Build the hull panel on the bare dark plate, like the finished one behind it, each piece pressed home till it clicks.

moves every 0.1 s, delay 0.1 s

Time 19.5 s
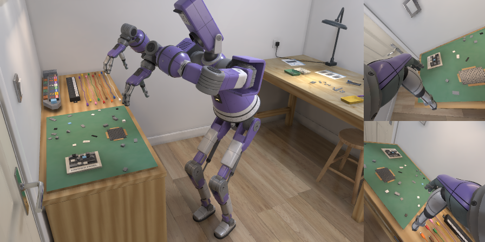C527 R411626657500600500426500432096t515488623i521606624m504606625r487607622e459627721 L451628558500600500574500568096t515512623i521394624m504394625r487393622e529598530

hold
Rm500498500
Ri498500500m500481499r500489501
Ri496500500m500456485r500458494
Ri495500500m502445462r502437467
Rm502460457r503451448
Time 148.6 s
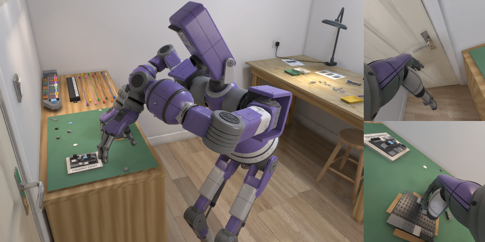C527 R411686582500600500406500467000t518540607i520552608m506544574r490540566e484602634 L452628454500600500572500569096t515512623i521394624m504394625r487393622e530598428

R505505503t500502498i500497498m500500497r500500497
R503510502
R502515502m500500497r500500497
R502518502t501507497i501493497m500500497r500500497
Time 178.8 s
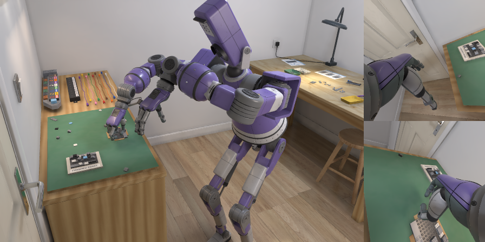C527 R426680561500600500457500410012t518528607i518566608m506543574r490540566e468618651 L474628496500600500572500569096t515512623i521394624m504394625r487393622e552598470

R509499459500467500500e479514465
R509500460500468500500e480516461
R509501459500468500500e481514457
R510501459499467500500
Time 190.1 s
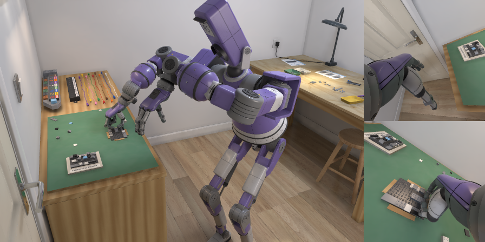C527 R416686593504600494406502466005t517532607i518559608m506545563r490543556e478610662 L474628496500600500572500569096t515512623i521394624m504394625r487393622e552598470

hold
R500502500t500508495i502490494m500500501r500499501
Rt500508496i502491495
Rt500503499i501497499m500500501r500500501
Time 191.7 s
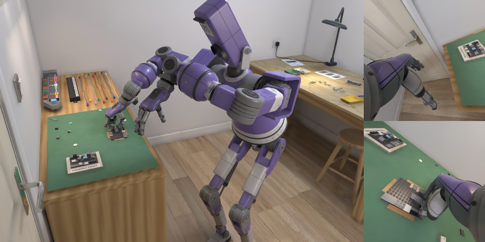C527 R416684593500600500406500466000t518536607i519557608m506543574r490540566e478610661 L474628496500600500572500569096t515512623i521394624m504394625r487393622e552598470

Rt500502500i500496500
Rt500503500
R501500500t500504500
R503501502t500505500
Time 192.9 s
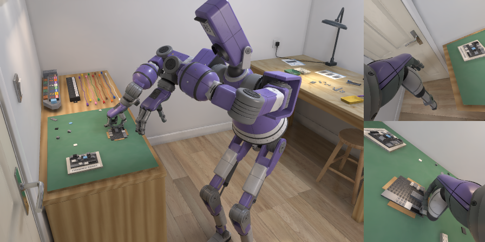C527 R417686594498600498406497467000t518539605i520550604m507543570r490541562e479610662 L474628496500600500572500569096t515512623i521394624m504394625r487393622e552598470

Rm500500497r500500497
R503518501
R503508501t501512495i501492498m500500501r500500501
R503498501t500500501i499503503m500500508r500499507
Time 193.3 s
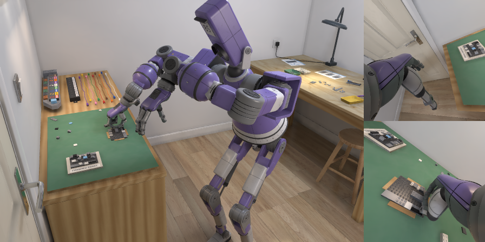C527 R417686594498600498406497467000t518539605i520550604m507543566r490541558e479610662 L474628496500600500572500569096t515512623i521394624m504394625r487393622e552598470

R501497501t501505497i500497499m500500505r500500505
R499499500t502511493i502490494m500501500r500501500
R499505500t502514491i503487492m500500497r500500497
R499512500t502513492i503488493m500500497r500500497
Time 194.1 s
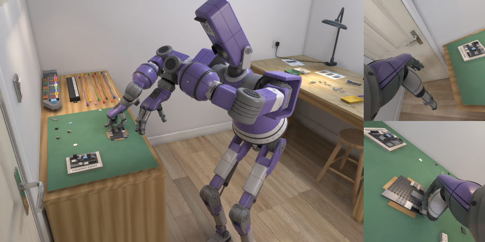C527 R417686594498600498406498466000t518539604i520550604m507544567r490541559e478610662 L474628496500600500572500569096t515512623i521394624m504394625r487393622e552598470

Rt500506500i500496501m500500497r500501497
Rt499501502i499501503m500500497
R501517500t499501501m500501498r500501499
R501507500t499500502i499504504m500500502r500500502
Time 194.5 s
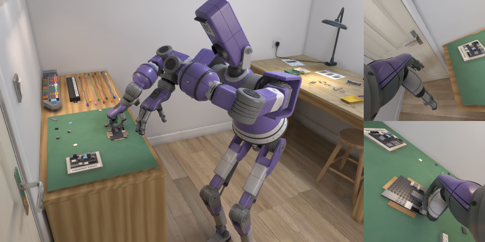C527 R417686594498600498406498466000t518539603i520550604m507544563r490542556e478610662 L474628496500600500572500569096t515512623i521394624m504394625r487393622e552598470

R501495500t499497503i498508504m499499507r500498506
R500491502t500490503i498515504m499500511r500496507
R498489504501499500500t500489503i497517503r500498507
R497490513501498500500i498513502m500501505r500500505e509496507
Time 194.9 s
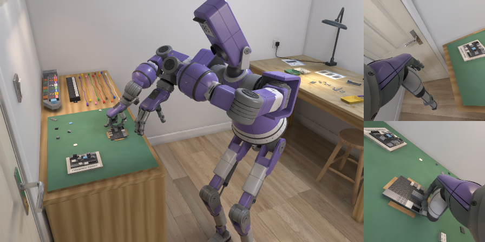C527 R417684595500600499406500466000t517535606i519556606m506543569r490540561e479609662 L473628496500600500572500569096t515512623i521394624m504394625r487393622e552598470

R495491523500497500500t500497500i499504501
R493493536500495500500
R492496546500493500500i500499500
R491498553500491500500
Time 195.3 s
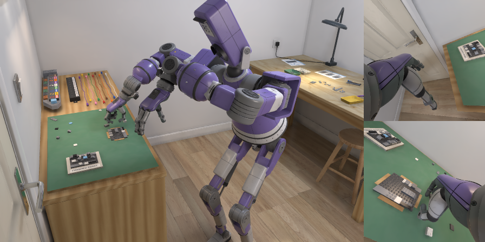C527 R415681604500600500408500462014t517527607i517568608m506544574r490540566e484606666 L474628496500600500572500569096t515512623i521394624m504394625r487393622e552598470

R490499557500491500500t500501500i500498500e518489509
R489500559500491500500i500498500e516499509
R488500559500491500500e513511509
R489500557500491500500
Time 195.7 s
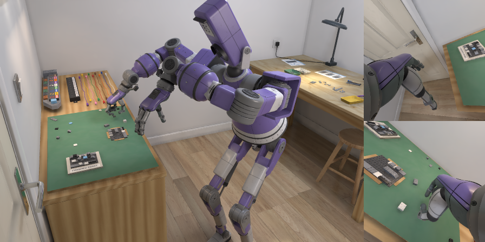C527 R410680627500600500413500451013t518528607i517566608m506544574r490540566e491601670 L474628496500600500572500569096t515512623i521394624m504394625r487393622e552598470

R490500556500491500500
R491502552500491500500
R491503546501491500500
R493505536501493501500
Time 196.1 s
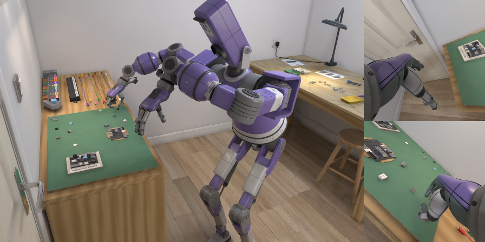C527 R406680650501600499419500441012t518528607i517566608m506544574r490540566e493609672 L474628496500600500572500569096t515512623i521394624m504394625r487393622e552598470

R495506526501496501500
R497506515501498500500
R499505506
hold
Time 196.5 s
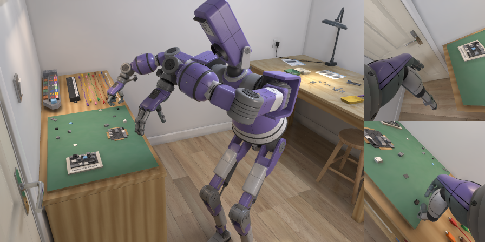C527 R403682661500600500424500435012t518528607i517566608m506544574r490540566e489613670 L474628496500600500572500569096t515512623i521394624m504394625r487393622e552598470

R500502500500500500500
R500501500
hold
hold
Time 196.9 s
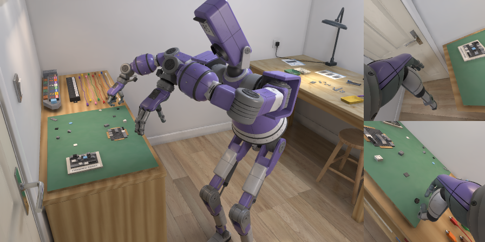C527 R403683662500600500424500435012t518528607i517566608m506544574r490540566e489614670 L474628496500600500572500569096t515512623i521394624m504394625r487393622e552597470

R504505495500499500500
R507509490500498500500
R506511492500498500500
R503510497
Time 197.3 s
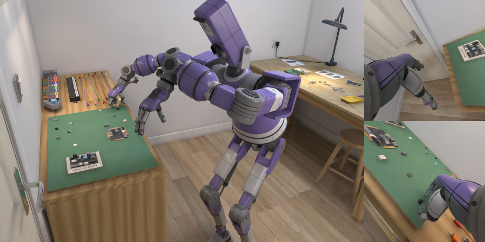C527 R405686659500600500425500434012t518528607i517566608m506544574r490540566e490614670 L474628496500600500572500569096t515512623i521394624m504394625r487393622e552598470

R500508500
R500505500
R500502500
hold
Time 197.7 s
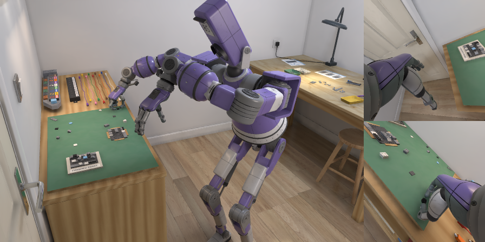C527 R406688659500600500425500433012t518528607i517566608m506544574r490540566e490615670 L474628496500600500572500569096t515512623i521394624m504394625r487393622e552598470

R500501500t500502500i500497500
Rt500504500i501495500
Ri501495500
Rt500503500i501495500
Rt500502500i500495500
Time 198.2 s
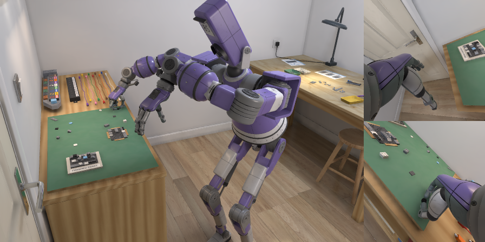C527 R406689659500600500425500433006t518531607i518561608m506544574r490540566e490615670 L474628496500600500572500569096t515512623i521394624m504394625r487393622e552598470

Rt500502500i500495500
Rt500499499i500499499
Rt500501498i500498498m500500498r500500498
Rm500500497r500500497
Rt500503499i500497499m500500497r500500497
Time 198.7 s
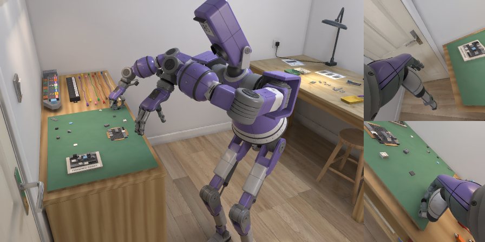C527 R406689659500600500425500433005t517532606i518558607m506544574r490540565e490615670 L474628496500600500572500569096t515512623i521394624m504394625r487393622e552598470

Rm500500497r500500497
R500497500m500500497r500500497
R500492500m500500497r500501498
R500485500
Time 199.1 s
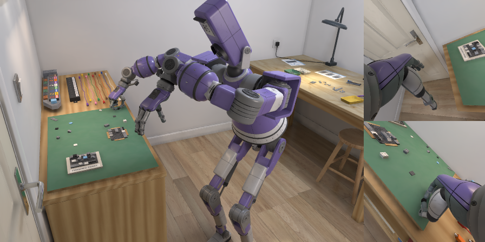C527 R406688659500600500425500433004t517533606i518558608m506544570r490540561e490614670 L474628496500600500572500569096t515512623i521394624m504394625r487393622e552598470

R500482500m500500498r500501499
R500486500
hold
hold
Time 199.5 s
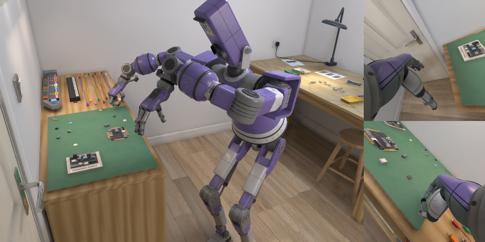C527 R406682659500600500425500433004t517533606i518559608m506544567r490541560e491613671 L474628496500600500572500569096t515512623i521394624m504394625r487393622e552597470

hold
R501500495500501500500
R502499487500502500500
R504498475500504500500
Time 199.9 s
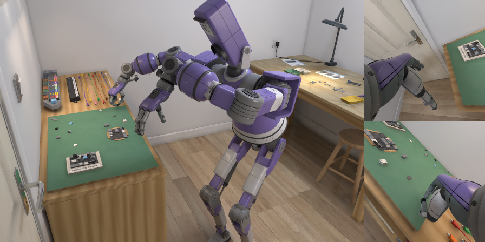C527 R406682658500600500425500434004t517533606i518559608m506544567r490541560e492612671 L474628496500600500572500569096t515512623i521394624m504394625r487393622e552598470

R505498463500506500500
R507498451500507500500
R509499443499508499500
R510500439499509499500
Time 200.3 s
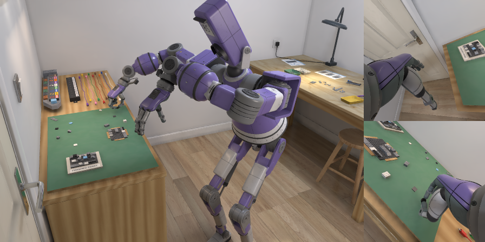C527 R408681644500600500420500440004t517533606i518559608m506544567r490541560e493607672 L474628496500600500572500569096t515512623i521394624m504394625r487393622e552598470

R509500438499510499500e487484490
R510500436498510499500e485493490
R509500437498510500500e481504489
R509501441499510500500e480511489
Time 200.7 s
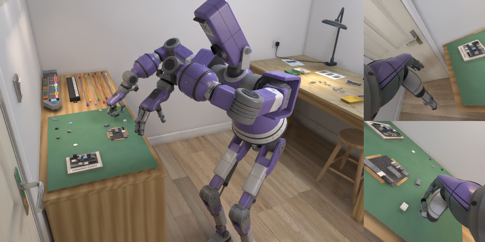C527 R412681619502600499413501450004t517533606i518559608m506544567r490541560e489601668 L474628496500600500572500569096t515512623i521394624m504394625r487393622e552598470

R508502446499509500500e478518487
R506503455499508500500e480520488
R503503467499506500500
R502504479500504500500
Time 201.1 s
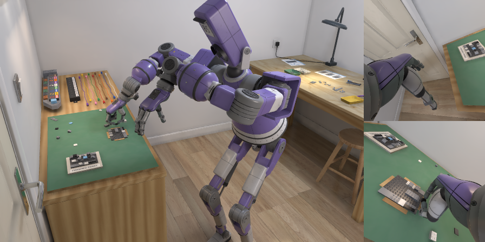C527 R416682596502600498408501461004t518533606i518559608m506544567r490541560e480607663 L474628496500600500572500569096t515512623i521394624m504394625r487393622e552598470

R502504490
R501502497500501500500
hold
hold
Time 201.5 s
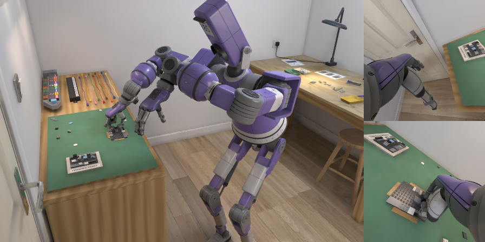C527 R417683591502600498406501465004t518533606i518559608m506544567r490541560e477610661 L474628496500600500572500569096t515512623i521394624m504394625r487393622e552598470

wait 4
R500502500
R500504500501499501500
R500505500
R500503500
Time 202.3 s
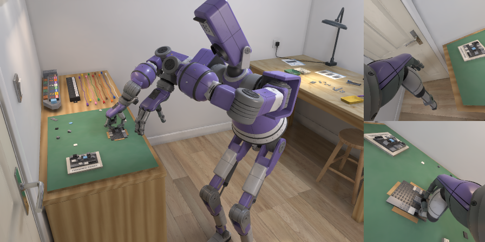C527 R417684591501600498406501465004t518533606i518559608m506544567r490541560e477610661 L474628496500600500572500569096t515512623i521394624m504394625r487393622e552598470

R500502500
hold
R499501500
hold
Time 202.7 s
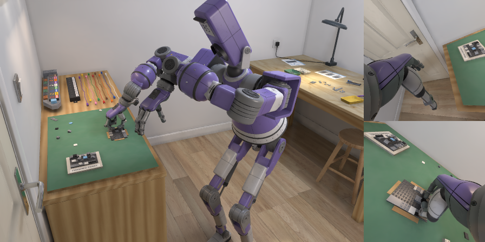C527 R417685591501600499407500464004t517533606i518559608m506544567r490541560e477610660 L474628496500600500572500569096t515512623i521394624m504394625r487393622e552598470

R498501499
hold
R498501499
hold
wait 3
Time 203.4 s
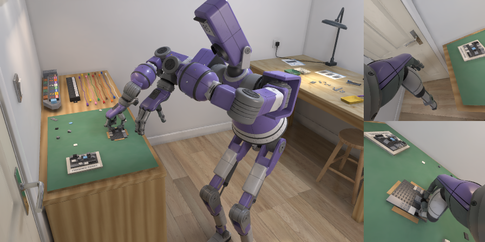C527 R417685591501600499407500464004t518533607i518558608m506544567r490541560e477610660 L474628496500600500572500569096t515512623i521394624m504394625r487393622e552598470

Rt500505497i501493496
R499503500t500506497
R499502500t500502499i500498499
R500501500t500499500i500501500
R500498500501501500500t500498500i500502500
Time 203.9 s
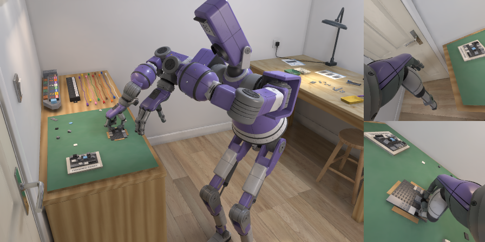C527 R417685591501600498407500464004t518533607i518558607m506544567r490541560e477610660 L474628496500600500572500569096t515512623i521394624m504394625r487393622e552598470

R500495500502501501500t500497500i500503500
R500495499501500501500t500499500i499503500m500500502r500500501
Rm500500504r500499504
R499499500t500501500m500500505r500499505
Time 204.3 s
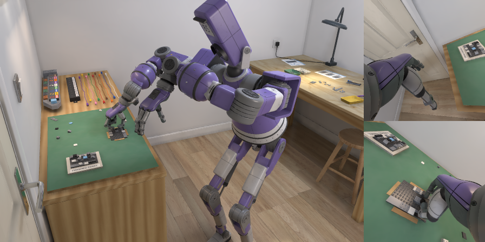C527 R417684590500600500406500465008t518530606i518561607m506544567r490541560e477610660 L474628496500600500572500569096t515512623i521394624m504394625r487393622e552598470

Rt500503500i500498501m500500506r500499505
Rt500505500i501495501
Rt500505500i501495500
Ri501494500
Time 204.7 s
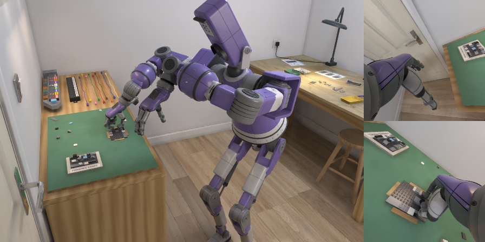C527 R417683590500600500406500465004t518533607i518560608m506544574r490540566e477610660 L474628496500600500572500569096t515512623i521394624m504394625r487393622e552598470

Ri500494500
Rt500501500i500495500
Rt500502500i500496499
Rt500503500
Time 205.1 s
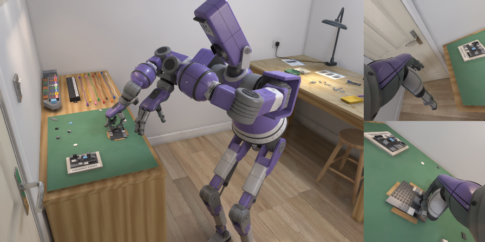C527 R417683590500600500406500465000t518537607i519553609m506544574r490540566e477610660 L474628496500600500572500569096t515512623i521394624m504394625r487393622e552598470

R501500500t500504500
R504501502t500505500
R506504504t500501499i500498499
R505509503t501502498i501497498m500500497r500501498
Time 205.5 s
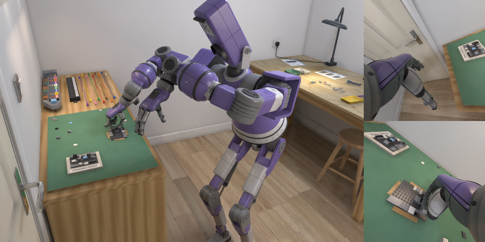C527 R418684591500600500406500465000t517540607i519552608m507544574r490540566e477610661 L474628496500600500572500569096t515512623i521394624m504394625r487393622e552598470

R503514501t501504497i501495497r500500497
R502518500t501510494i502490494m500500497r500500497
R503521501t501509496i501491496m500500497r500500497
R503521501t501510496m500500497r500500497
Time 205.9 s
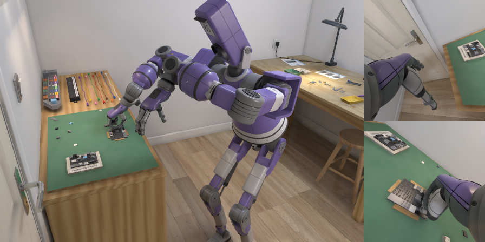C527 R418685591498600499406498465000t518540604i520550605m507544571r490540563e477610661 L474628496500600500572500569096t515512623i521394624m504394625r487393622e552597470

Ri501491497m500500497r500500497
Rt501511496i501490497m500500497r500501498
Rt501512496m500500497r500501498
R503518501i501490496
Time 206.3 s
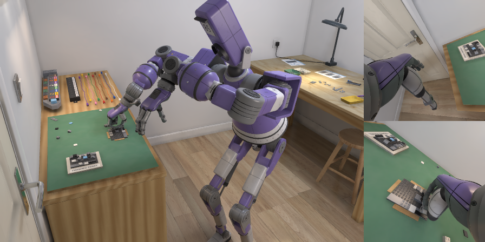C527 R418685591498600498406497465000t518540604i520550605m507544567r490541559e477610661 L474628496500600500572500569096t515512623i521394624m504394625r487393622e552598470

R503508501t501508498i501494499m500500501r500500501
R503497501t500501501i499502502m500501504r500499505
R503493500t499490502i498512502m500500506r500499506
R501490499t500488502i498515502m500500506r500499506
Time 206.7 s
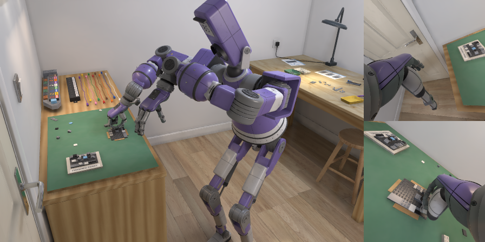C527 R418684592500600500406500465000t518540605i520552607m507544569r490541562e478609661 L473628496500600500572500569096t515512623i521394624m504394625r487393622e552598470

R500488500t500489502i498511501m500499504r500500503
R500486500t500495500i499505500
R500485500
R500486500
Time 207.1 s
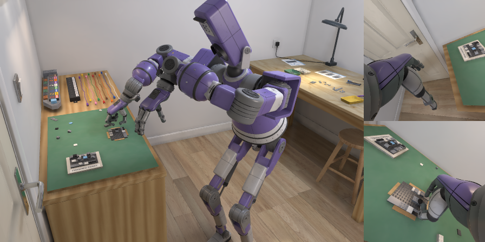C527 R419679592500600500406500465012t517528607i517566608m507543574r490540566e479608662 L474628496500600500572500569096t515512623i521394624m504394625r487393622e552597470

R500489500
R500493500
R500496500
hold
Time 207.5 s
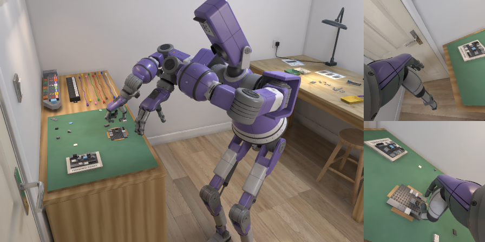C527 R419675592500600500406500465012t517528606i517566608m507543574r490540566e480607663 L474628496500600500572500569096t515512623i521394624m504394625r487393622e552597470

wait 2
B500499501
B498497502
B496494504
B494490507
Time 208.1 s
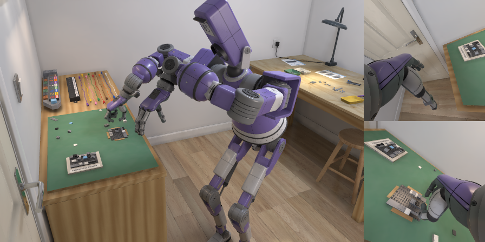C527 R418675591500600500406500465012t517528606i517566608m507543574r490540566e479607663 L474628496500600500572500569096t515512623i521394624m504394625r487393622e552598470

B493486510
B491483512
B489480514
B487477516
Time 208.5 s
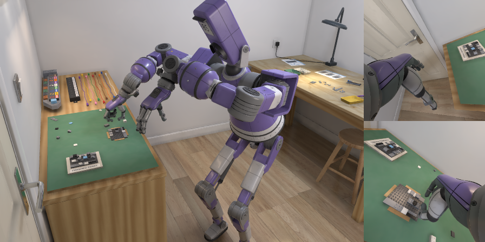C527 R417675593500600500407500462012t517528606i517566608m507543574r490540566e476607666 L474628499500600500570500571096t515512623i521394624m504394625r487393622e553598476

B485474518
B484471520
B482468523
B481466524
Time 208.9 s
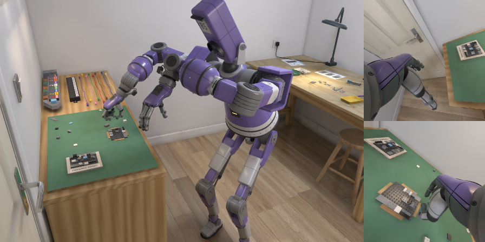C527 R413675597500600500409500458012t517528606i517566608m507543574r490540566e469607673 L476628506500600500567500575096t515512623i521394624m504394625r487393622e555598486

B480464525
B480463526
B479462527
B479460528
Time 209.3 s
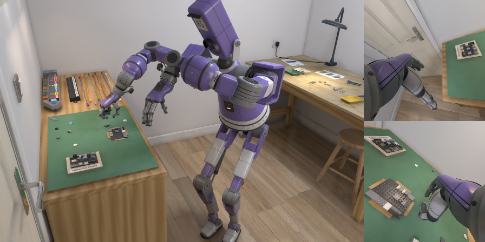C527 R408675601500600500413500451012t517528606i517566608m507543574r490540566e458607681 L477628515500600500561500579096t515512623i521394624m504394625r487393622e558598501

B478459529
B477458530
B477458530
B478459529
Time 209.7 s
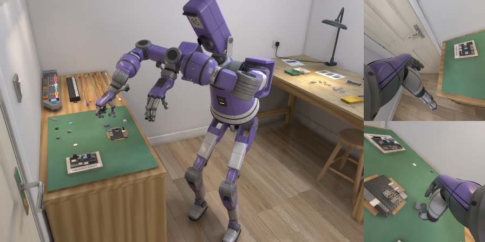C527 R402675605500600500417500444012t517528606i517566608m507543574r490540566e445607689 L477628525500600500554500584096t515512623i521394624m504394625r487393622e559598518

B478459529
B478459528
B478460528
B478461528
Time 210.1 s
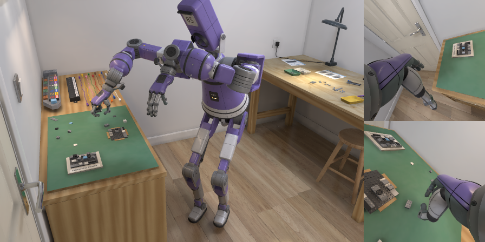C527 R395675609500600500422500437012t517528606i517566608m507543574r490540566e431607696 L477628536500600500547500588096t515512623i521394624m504394625r487393622e559598535

B479462527
B481464525
B482467523
B483469522
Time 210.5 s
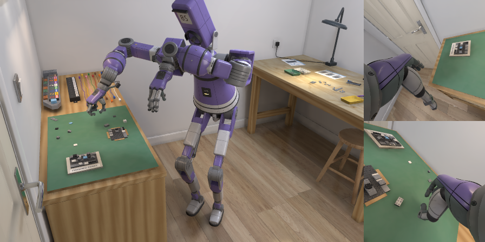C527 R388675613500600500427500432012t517528606i517566608m507543574r490540566e417607702 L476628546500600500540500592096t515512623i521394624m504394625r487393622e558598551

B484471520
B485474519
B487477516
B489481514
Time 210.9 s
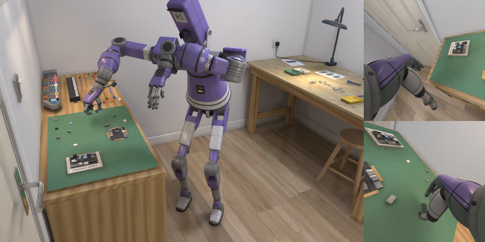C527 R383675615500600500431500427012t517528606i517566608m507543574r490540566e407607705 L474628553500600500535500594096t515512623i521394624m504394625r487393622e556598564

B491483512
B493487509
B495490506
B496494504
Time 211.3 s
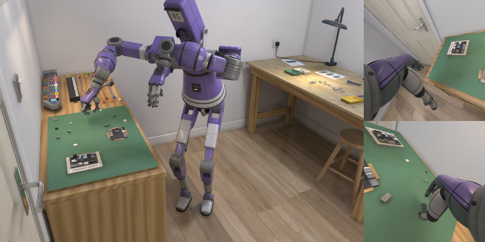C527 R380675616500600500434500425012t517528606i517566608m507543574r490540566e400607707 L473628558500600500531500595096t515512623i521394624m504394625r487393622e554598571

hold
hold
hold
hold
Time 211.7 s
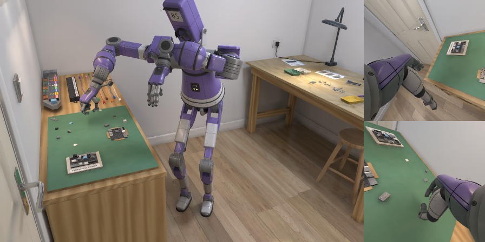C527 R379675616500600500434500424012t517528606i517566608m507543574r490540566e399607708 L473628559500600500531500595096t515512623i521394624m504394625r487393622e554598573

hold
hold
hold
R494501501
